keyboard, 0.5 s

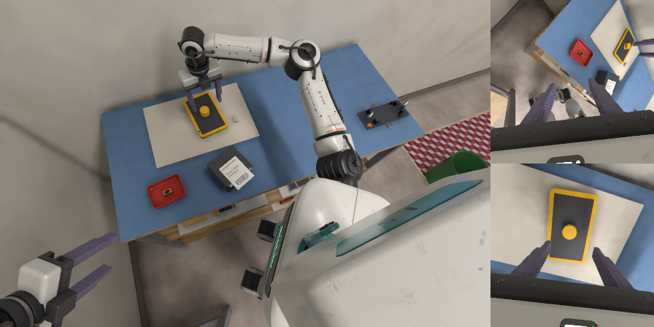R -135 704 538, 0 100 0, 89 0 46, 90. L -296 545 9, 15 86 48, 27 -50 82, 70. Base. Camera 1675, 1 92 38, 100 -1 0

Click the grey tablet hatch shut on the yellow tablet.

esc
